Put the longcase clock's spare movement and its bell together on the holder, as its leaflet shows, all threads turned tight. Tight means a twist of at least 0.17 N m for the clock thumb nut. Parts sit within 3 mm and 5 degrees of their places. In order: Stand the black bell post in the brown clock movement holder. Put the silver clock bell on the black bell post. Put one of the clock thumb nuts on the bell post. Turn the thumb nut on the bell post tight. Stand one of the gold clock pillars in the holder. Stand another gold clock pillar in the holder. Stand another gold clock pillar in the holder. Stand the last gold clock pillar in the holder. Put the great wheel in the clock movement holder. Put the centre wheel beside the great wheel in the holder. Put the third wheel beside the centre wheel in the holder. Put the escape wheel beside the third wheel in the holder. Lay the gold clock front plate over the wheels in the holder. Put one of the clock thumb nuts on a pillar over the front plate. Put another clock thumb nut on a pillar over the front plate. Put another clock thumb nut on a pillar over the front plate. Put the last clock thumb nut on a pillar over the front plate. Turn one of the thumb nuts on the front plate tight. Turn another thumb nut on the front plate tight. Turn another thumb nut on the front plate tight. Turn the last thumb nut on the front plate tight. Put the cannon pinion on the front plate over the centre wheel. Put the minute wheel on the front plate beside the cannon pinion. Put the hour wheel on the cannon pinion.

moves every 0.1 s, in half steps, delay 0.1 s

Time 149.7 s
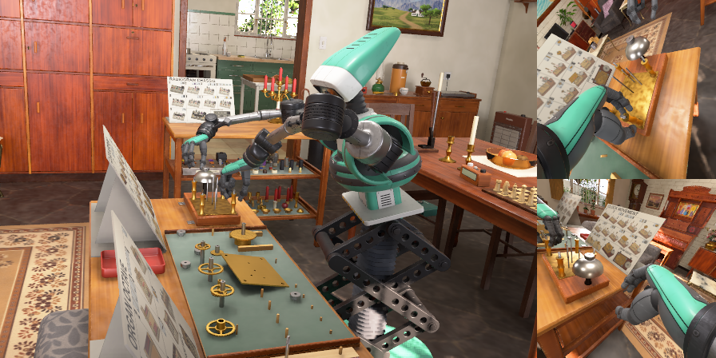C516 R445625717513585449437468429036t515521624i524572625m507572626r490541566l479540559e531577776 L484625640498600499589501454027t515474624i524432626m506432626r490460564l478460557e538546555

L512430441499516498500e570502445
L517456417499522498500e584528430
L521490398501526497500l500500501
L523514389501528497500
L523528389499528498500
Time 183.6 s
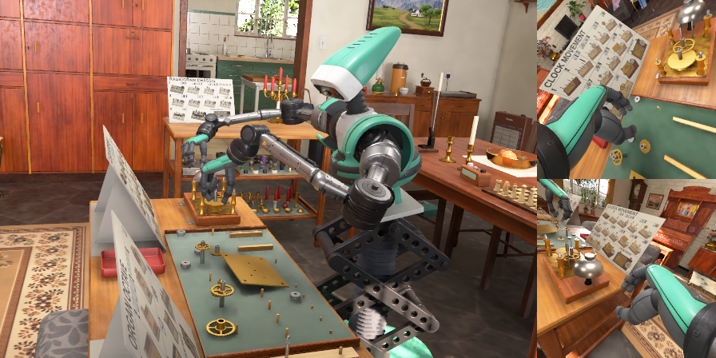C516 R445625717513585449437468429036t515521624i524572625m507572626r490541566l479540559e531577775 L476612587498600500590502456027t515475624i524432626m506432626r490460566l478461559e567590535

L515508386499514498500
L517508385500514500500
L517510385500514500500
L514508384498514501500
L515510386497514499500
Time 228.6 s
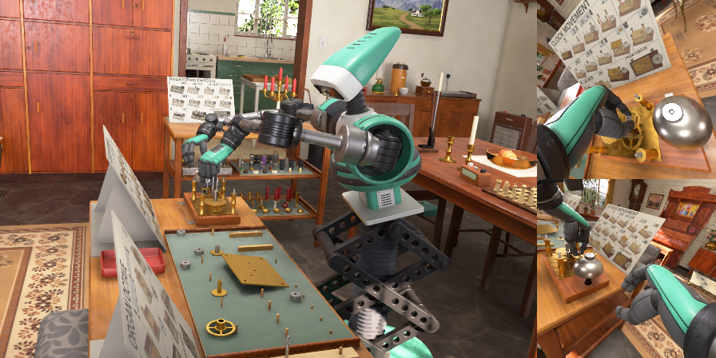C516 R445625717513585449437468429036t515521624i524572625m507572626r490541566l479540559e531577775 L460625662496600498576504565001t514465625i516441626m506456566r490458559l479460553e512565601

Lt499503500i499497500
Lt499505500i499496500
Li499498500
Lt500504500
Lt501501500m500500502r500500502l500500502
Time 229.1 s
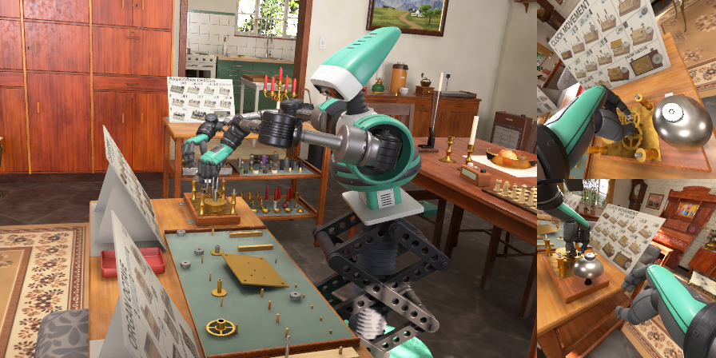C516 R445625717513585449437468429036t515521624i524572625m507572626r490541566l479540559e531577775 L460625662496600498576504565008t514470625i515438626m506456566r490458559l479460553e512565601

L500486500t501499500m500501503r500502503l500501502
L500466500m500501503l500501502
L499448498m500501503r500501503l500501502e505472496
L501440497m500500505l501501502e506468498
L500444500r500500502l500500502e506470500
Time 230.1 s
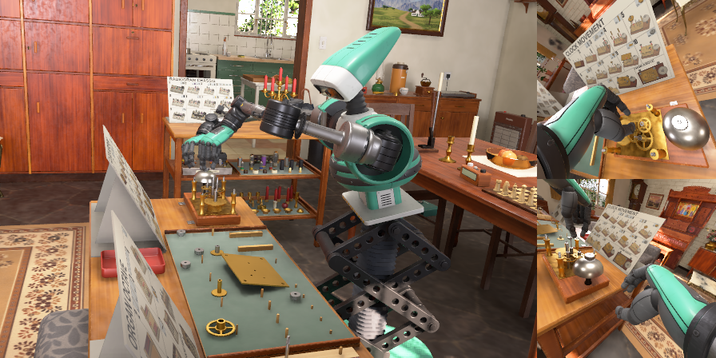C516 R445625717513585449437468429036t515521624i524572625m507572626r490541566l479540559e531577775 L460610662496600498576504565007t514469625i515438626m507457574r490460566l479461560e513557600

Lt500501500i500498500m500500501
Lt500510502i500487502m499499510
Lt500525502i503472502m498486535
Lt501535500i505468500m497457547
Lt501532496i505473496m499443536
Li506483496m502459514
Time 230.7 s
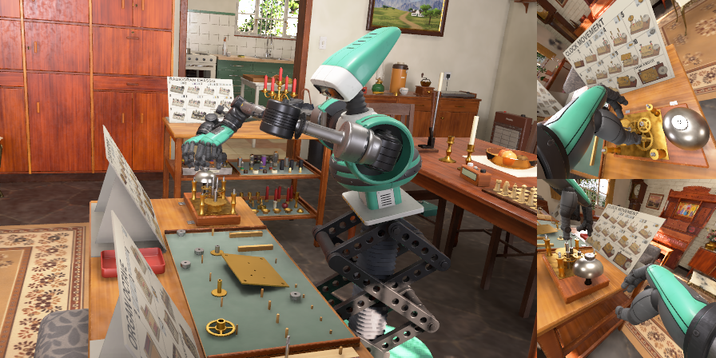C516 R445625717513585449437468429036t515521624i524572625m507572626r490541566l479540559e531577775 L460610662496600498576504565078t515503625i520403627m504418624r490460566l479461560e513557600

Lm503476501
hold
Lt500501500
Lm500498500
hold
hold
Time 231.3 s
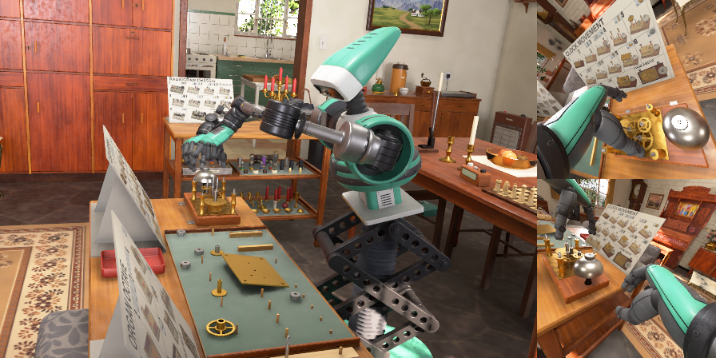C516 R445625717513585449437468429036t515521624i524572625m507572626r490541566l479540559e531577775 L460610662496600498576504565096t515512623i524394624m507393625r490460566l479461560e513557600

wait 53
R502478499 L502480499
R502456499 L502460499
R510430499 L502448499
R519418500 L502450499
R532416500 L500460500
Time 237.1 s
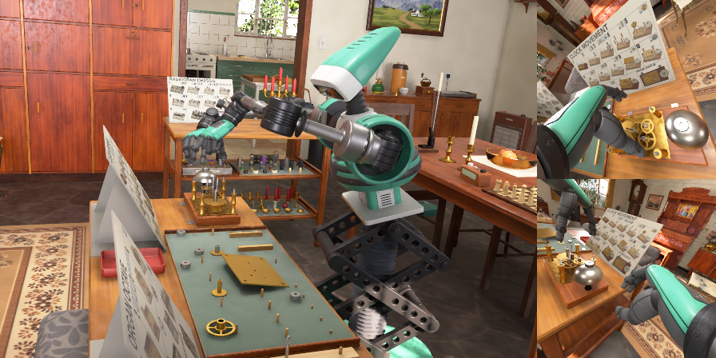C516 R446615717513585449437468430036t515521624i524572625m507572626r490541566l479540559e534575777 L460602662496600498576504565096t515512623i524394624m507393625r490460566l479461560e514554600

R542424499 L500474500
R544440498 L500486500
R540454500
R529472499
R519480500
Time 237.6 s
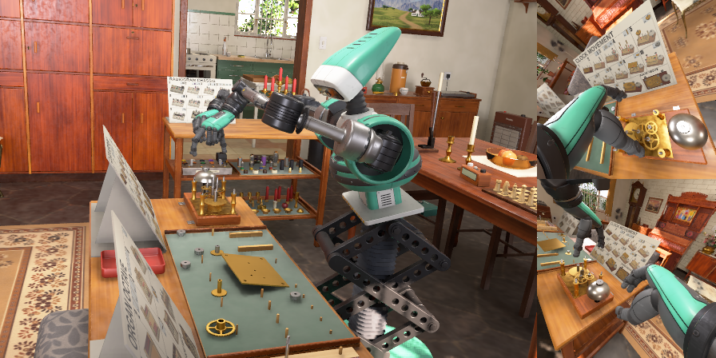C516 R456599717513586450437468430036t515521624i524572625m507572626r490541566l479540559e543573782 L460597662496600498576504565096t515512623i524394624m507393625r490460566l479461560e515552601

hold
hold
hold
hold
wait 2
B500501502
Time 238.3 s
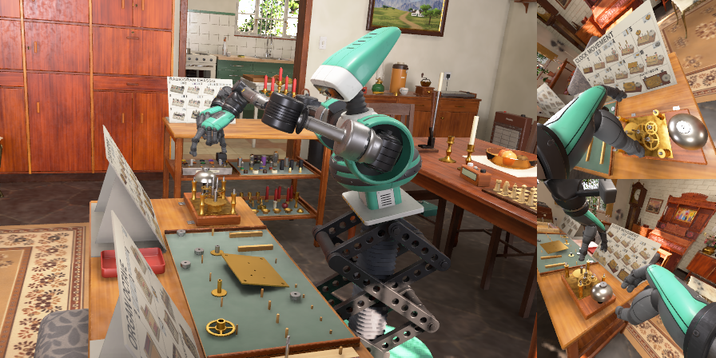C516 R457598717513585450437468429036t515521624i524572625m507572626r490541566l479540559e543573782 L460597662496600498576504565096t515512623i524394624m507393625r490460566l479461560e515552601

B500507511
R501498497 B499518526
B498529543
B497538557
B496544566
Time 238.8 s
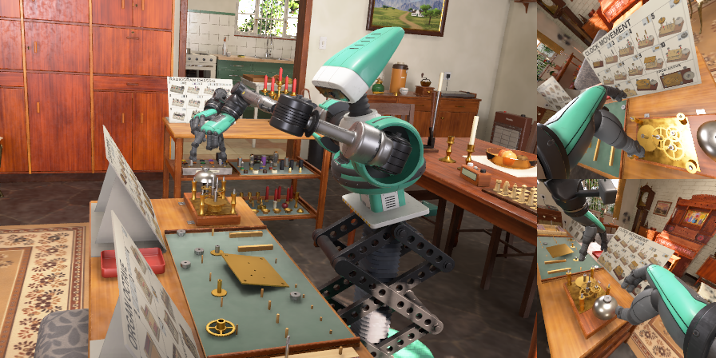C516 R454598690519585451445468423036t515521624i524572625m507572626r490541566l479540559e532573764 L463597636496600498568504573096t515512623i524394624m507393625r490460566l479461560e524552581

B496546568
B496543564
B497536555
B498527542
B500516525
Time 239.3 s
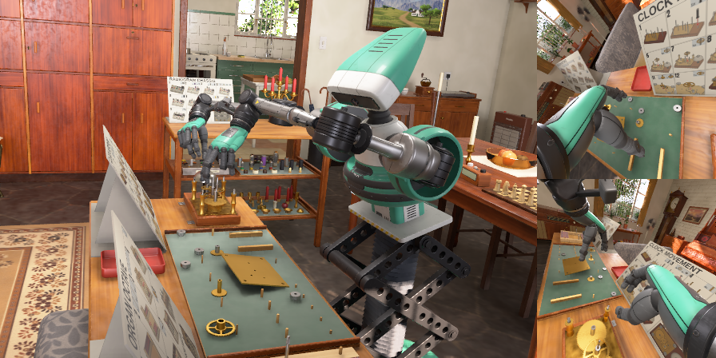C516 R457597641528586456462468413036t515521624i524572625m507572626r490541566l479540559e519573733 L476597590497600498553504585096t515512623i524394624m507393625r490460566l479461560e545552551

hold
hold
hold
hold
hold
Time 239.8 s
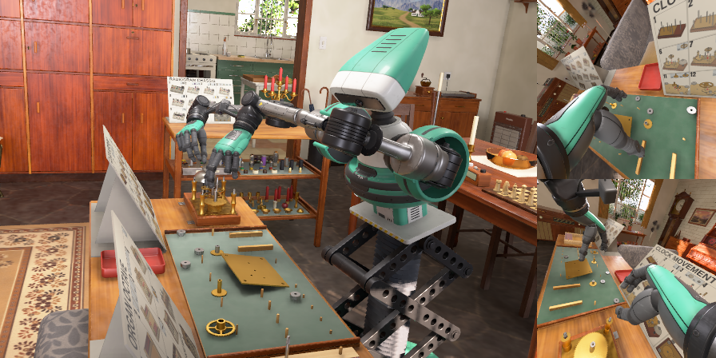C516 R457598636529585457464468412036t515521624i524572625m507572626r490541566l479540559e517573726 L478597585497600497550504586096t515512623i524394624m507393625r490460566l479461560e550552545

hold
hold
hold
hold
hold
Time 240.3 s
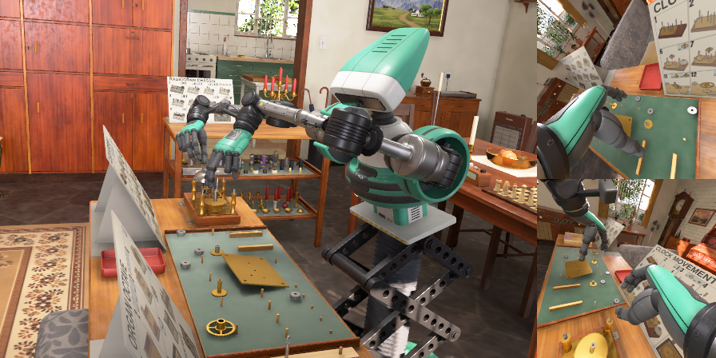C516 R457597636529585457464468412036t515521624i524572625m507572626r490541566l479540559e517573726 L478597585497600497550504586096t515512623i524394624m507393625r490460566l479461560e550552545

hold
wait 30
L497500505503504501500
L493500511506510500500
L491500518513516500500
L487498525518520503500
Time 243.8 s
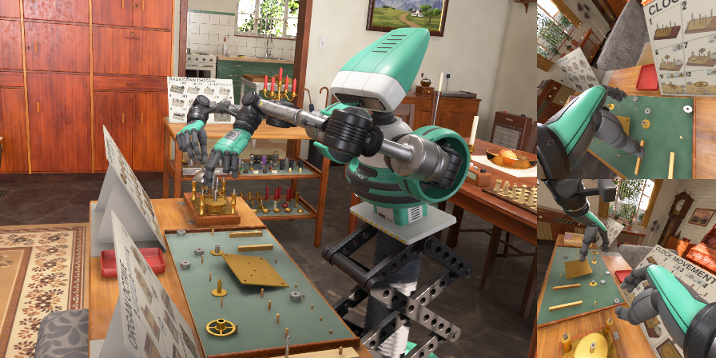C516 R457597636529585457464468412036t515521624i524572625m507572626r490541566l479540559e517573726 L477598587497600502556500583096t515512623i524394624m507393625r490460566l479461560e550553544

L483494533520526504500
L481490540523532507500
L480482547527538510500e509510476
L476474550530544515500e508512474
L474462549530546522500e510514472
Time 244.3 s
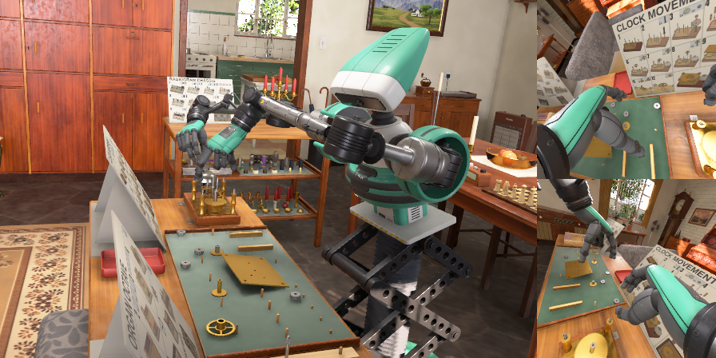C516 R457597636529585457464468412036t515521624i524572625m507572626r490541566l479540559e517573726 L472595597494597522576490565096t515512623i524394624m507393625r490460566l479461560e551556541

L473454547526548529500e511518469
L471444539519548538500e515514468
L468444530507550548500e518508467
L470446523494550559500e519502468
L474456517478550566500e518496473
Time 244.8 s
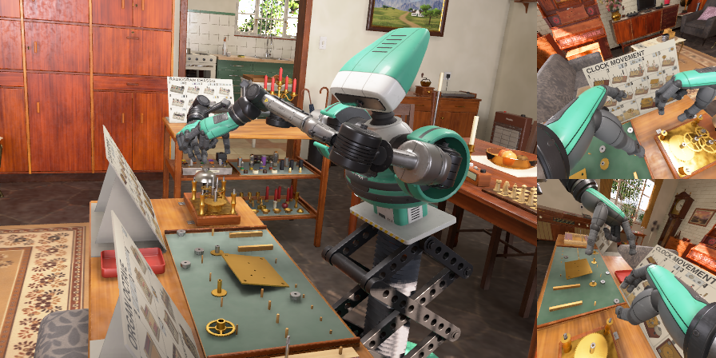C516 R457597636529585457464468412036t515521624i524572625m507572626r490541566l479540559e517573726 L463581609476588540596517520096t515512623i524394624m507393625r490460566l479461560e555559532

L480466515465552573500e522492472
L494468519457556575500e525484473
L510468524455560576500e524484475
L526458529457560575500e525484475
L542452532462562571500e527486474
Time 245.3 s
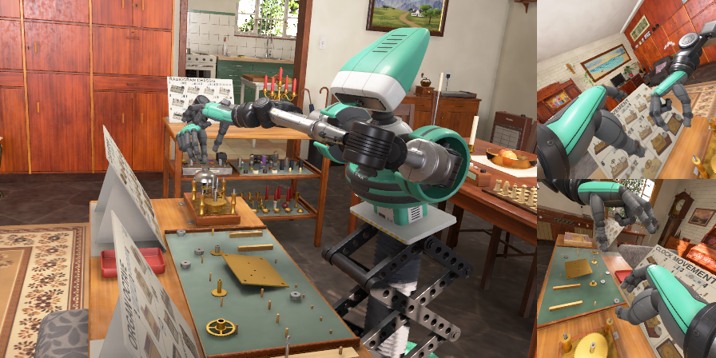C516 R457598635529585457464468412036t515521624i524572625m507572626r490541566l479540559e517573726 L461571614440573532562568461096t515512623i524394624m507393625r490460566l479461560e561555526

L559454533463566567500e528484476
Re502498499 L577464529461568561500e528484476
L589490521457568554500
L595518509450568546500
L596540492445566537500e527486481
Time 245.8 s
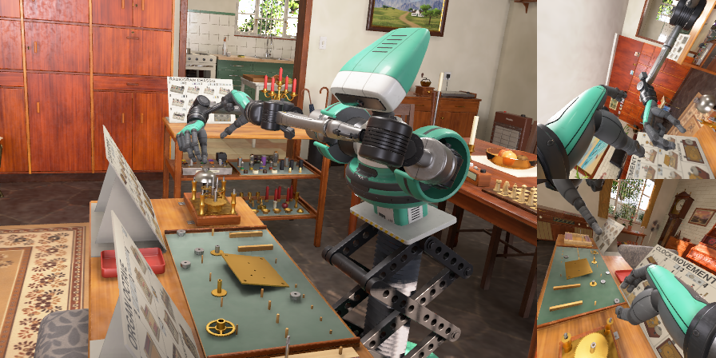C516 R457598636529585457464468412036t515521624i524572625m507572626r490541566l479540559e517573726 L478564621430554547495562422096t515512623i524394624m507393625r490460566l479461560e567552521

L592560472439562531500e526488483
L585576451434556524500e528490482
L574584431430550517500e527488485
L562584412428544511500e527486487
L552574397429538507500e525488487
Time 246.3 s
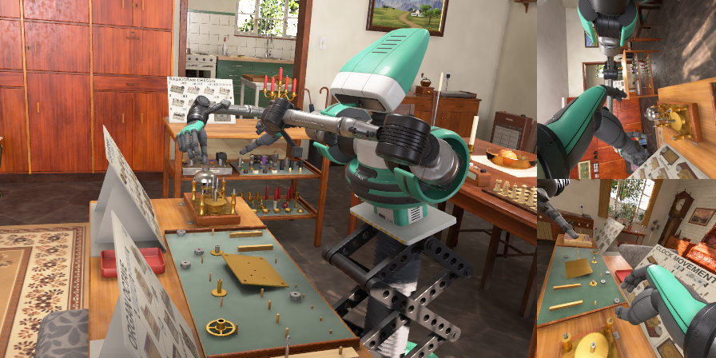C516 R457598635529585457464468412036t515521624i524572625m507572626r490541566l479540559e517573726 L500582610442567547443508418096t515512623i524394624m507393625r490460566l479461560e574549516

L547570386429530502500e522494489
L537556381432524499500e524488490
L530546381436518498500e521488493
L523530385440514497500e515492495
L522520394444510495500e513494496
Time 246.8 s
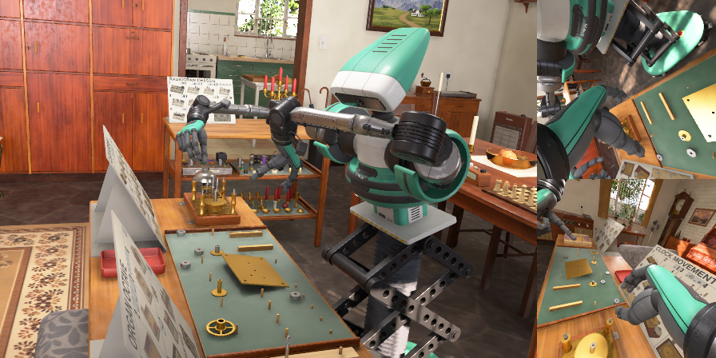C516 R457598635529585457464468412036t515521624i524572625m507572626r490541566l479540559e517573726 L512598576449585512425463446096t515512623i524394624m507393625r490460566l479461560e582547512

L519510403450506495500e512490498
L516504415456502495500e513494496
L513498430465500497500e510496497
L511496444472500497500e506498498
L506494460480498498500
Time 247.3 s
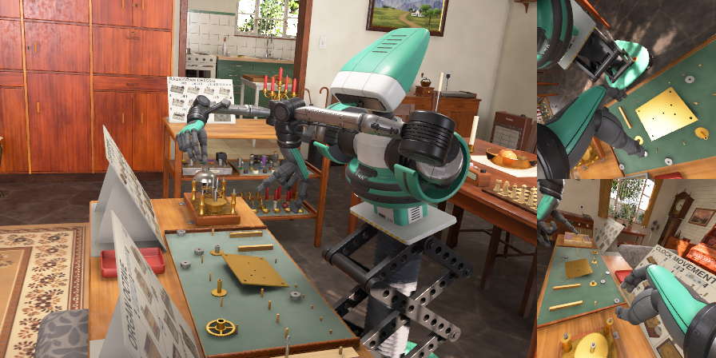C516 R457598635529585457464468412036t515521624i524572625m507572626r490541566l479540559e517573726 L516599556451586486422450463096t515512623i524394624m507393625r490460566l479461560e585546511

L505496477487498498500
hold
hold
L500500500
hold
hold
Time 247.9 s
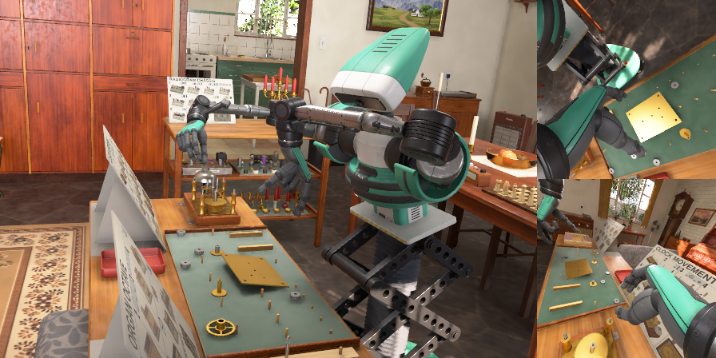C516 R457597635529585457464468412036t515521624i524572625m507572626r490541566l479540559e517572726 L516599552453585479421448467096t515512623i524394624m507393625r490460566l479461560e586545511

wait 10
R523494507
R547486516
R571480525
R585476529
R580478526
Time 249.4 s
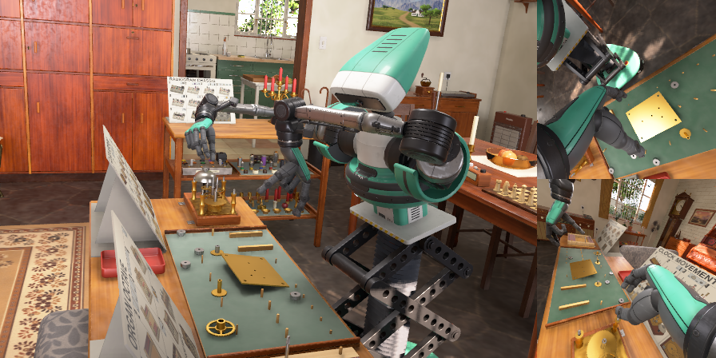C516 R466595638529585457464468412036t515521624i524572625m507572626r490541566l479540559e523573731 L516599552453586479421448467096t515512623i524394624m507393625r490460566l479461560e586545511

R566482522
R545488515
R528494508
R511496503
R504498501
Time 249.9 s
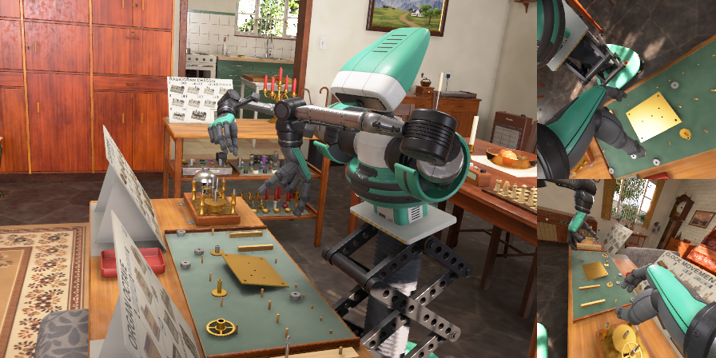C516 R480591643529586457464468413036t515521624i524572625m507572626r490541566l479540559e536575738 L517599552453586479421448467096t515512623i524394624m507393625r490460566l479461560e586545511

hold
hold
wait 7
R499498498
R499496496501500504500
R495490491501498508500
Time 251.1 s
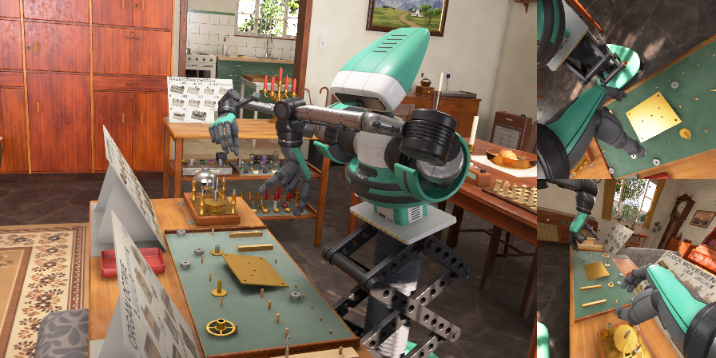C516 R481591643528586457464468412036t515521624i524572625m507572626r490541566l479540559e536575738 L516599552453585479421448467096t515512623i524394624m507393625r490460566l479461560e586545511

R492484484502496514500
R487478475503494522500
R485468467503494528500
R482458458503492535500
R481448449504490543500
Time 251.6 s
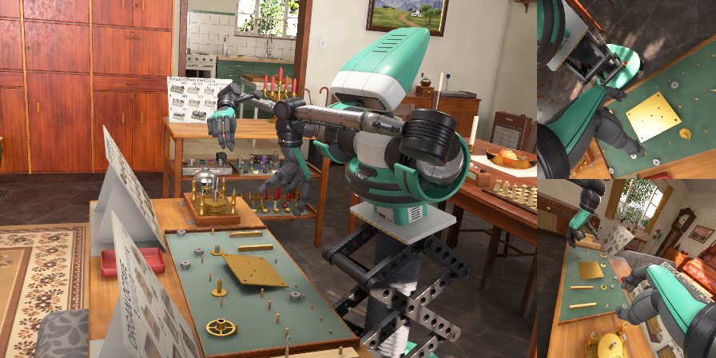C516 R477586637515590460474464410036t515521624i524572625m507572626r490541566l479540559e531574736 L516599552453585479421448467096t515512623i524394624m507393625r490460566l479461560e586545511

R480438439502490550500
R477432430499490555500
R468434422497492560500
R454452423495496563500e453490461
R438478428495502561500e460500463
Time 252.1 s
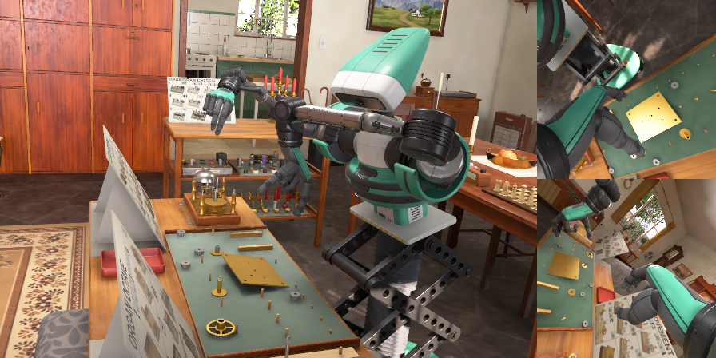C516 R467569618470586459503458409036t515521624i524572625m507572626r490541566l479540559e517569725 L517599552453585479421448467096t515512623i524394624m507393625r490460566l479461560e586545511

R428508435494506559500e467506469
R424526443496506558500e475502476
R430544447499502561500e478506478
R440554446500498565500e477510476
R460562444501490567500e480510479
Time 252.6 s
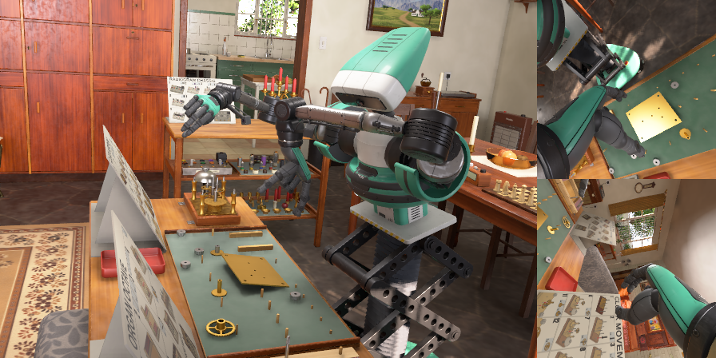C516 R447575602430558458523463410036t515521624i524572625m507572626r490541566l479540559e509570718 L517599552453585479421448467096t515512623i524394624m507393625r490460566l479461560e586545511

R484562440502480571500e479512475
R508560436503472573500e479512473
R532554431504462577500
R546532424503456585500
R550500414501452599500
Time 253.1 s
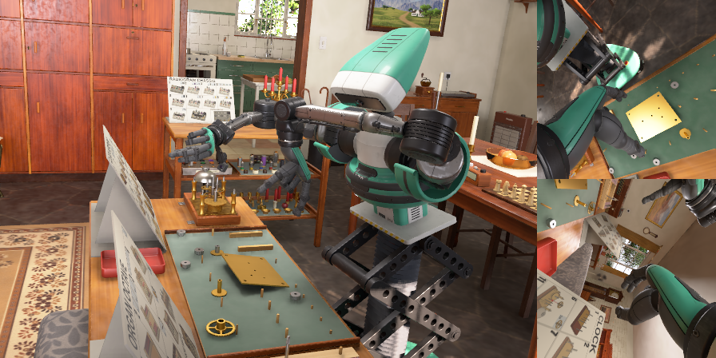C516 R449586586421512440559490420036t515521624i524572625m507572626r490541566l479540559e504572712 L516599552453585479421448467096t515512623i524394624m507393625r490460566l479461560e586545511

R550464403500450609500
R554434396498452621500e461484414
R564430395493452626500e464490404
R575444402493450626500e469490399
R582466410496448623500e479480397
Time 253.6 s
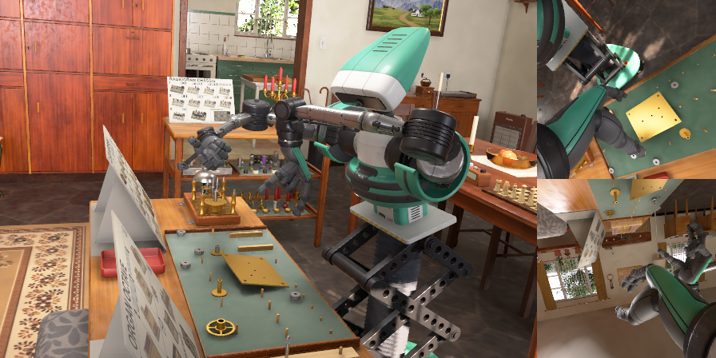C516 R469570557488448416558565451036t515521624i524572625m507572626r490541566l479540559e494569687 L517599552453585479421448467096t515512623i524394624m507393625r490460566l479461560e586545511

R583490418497448619500e487478397
R579508428500448614500e495478396
R570532439503448606500e503484400
R557538448507450599500e511480404
R545548458512450593500e517480406
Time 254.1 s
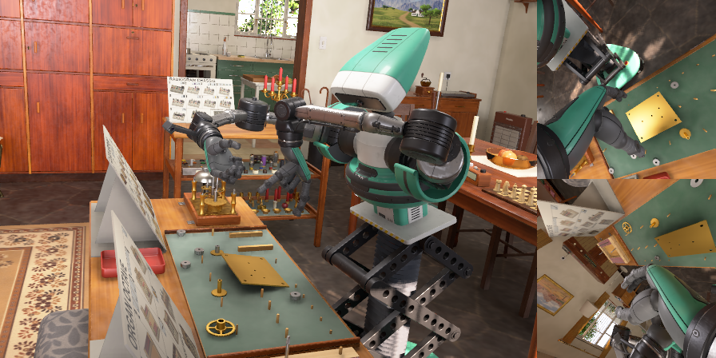C516 R491575539570479432493593464036t515521624i524572625m507572626r490541566l479540559e493565660 L516599552453585479421448467096t515512623i524394624m507393625r490460566l479461560e586545511

R531552467514452588500e521484411
R519552475518456580500e526484418
R509550482521460571500e529488423
R501542489523462564500e533486428
R495536497526464559500e536488431
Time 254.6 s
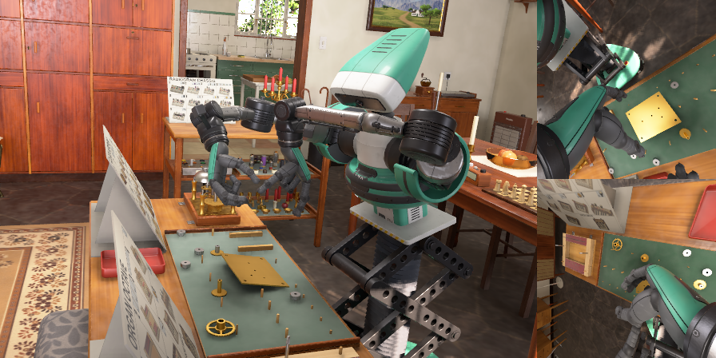C516 R495591535584543467447577464036t515521624i524572625m507572626r490541566l479540559e500561639 L516599552453585479421448467096t515512623i524394624m507393625r490460566l479461560e586545511

R492530501528470552500e537492439
R489522506528474546500e536494448
R490518508526476540500e534496455
R489510510524480534500e531494458
R491506511524484528500e532494462
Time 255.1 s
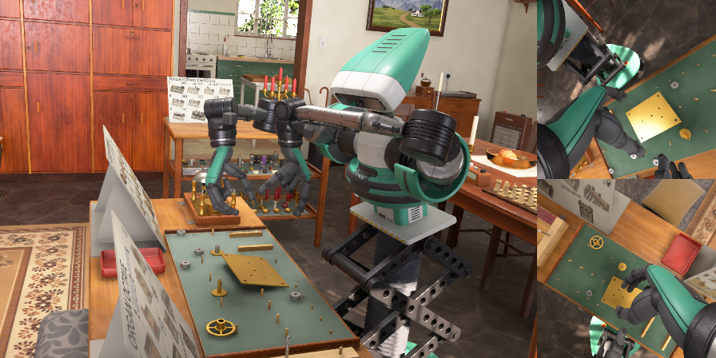C516 R492598538564577500428560464036t515521624i524572625m507572626r490541566l479540559e509559625 L516599552453586479421448467096t515512623i524394624m507393625r490460566l479461560e586545511

R493502511523488524500e530496469
R495500510519490519500e526498477
R497500509516492516500e520498483
R498496507510494511500e515496487
R500502506507496508500
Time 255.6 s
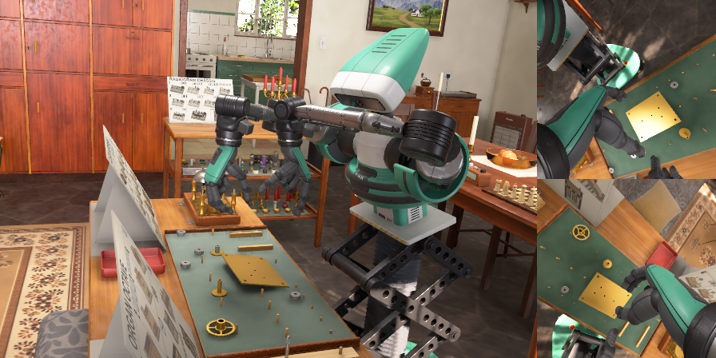C516 R490598541550585517422553467036t515521624i524572625m507572626r490541566l479540559e515558620 L516599551453585479421448467096t515512623i524394624m507393625r490460566l479461560e586545511

hold
hold
R500498500
hold
hold
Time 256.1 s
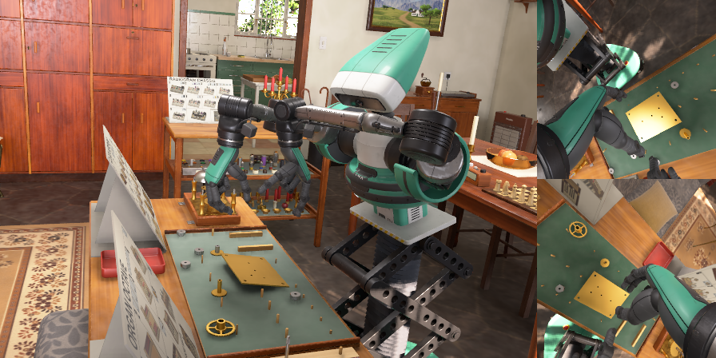C516 R490599541548585520421552467036t515521624i524572625m507572626r490541566l479540559e515559619 L516599552453586479421448467096t515512623i524394624m507393625r490460566l479461560e586545511

hold
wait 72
R501518502 L500518500t500490501i500509501m500505500
R500540500 L500540500t500485501i500515501m500511500
R500554500 L500558500t500485501i500515501m500512500
R500556500502500499500 L500562500t500487500i500512500m500512500
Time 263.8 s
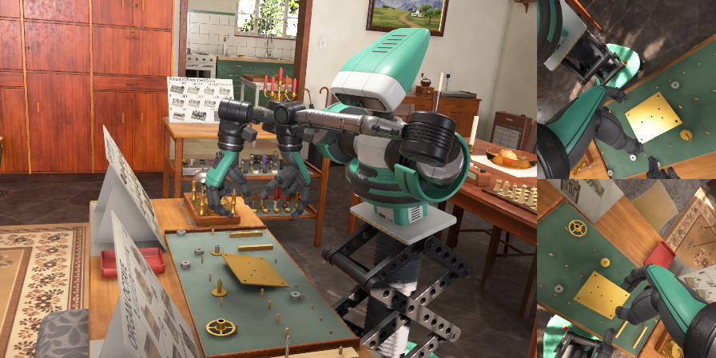C516 R490602541548585520421552467036t515521624i524572625m507572626r490541566l479540559e514560620 L516603552453585479421448467086t515503624i524404625m506399625r490460566l479461560e585547510

R501558502 L502564499t500486500i500513500m500512500
R505558503 L502564499t500486500i500512500m500512500
R510558505 L502564499t500489500i500512500m500512500
R516556510 L500564500t500497500i500505500m500512500
R520552510 L502562499t500498500i500504500m500505500e493516498
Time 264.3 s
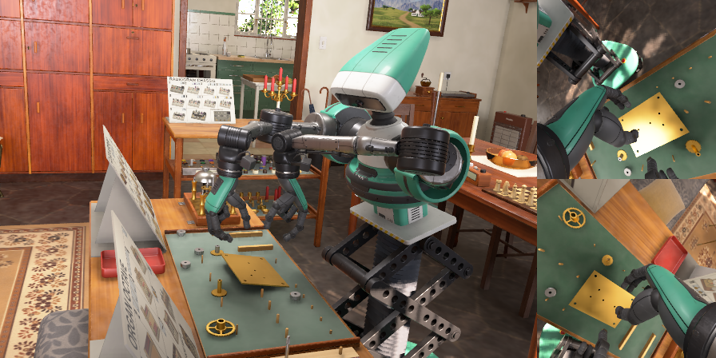C516 R491618542549585521422553467036t515521624i524572625m507572626r490541566l479540559e510567622 L516620551453585479421448467046t515482624i524424625m506419625r490460566l479461560e583553509

R523548511 L503558501t500498500m500505500
R517540507 L501544502i500503500m500501500r500500499l500500499
R509530503 L501530502t500499500i500501500m500502500r499500500
R503516501 L500514500t500498500i500501500m500502500
Lt500499500i500499500m500501500r500500501
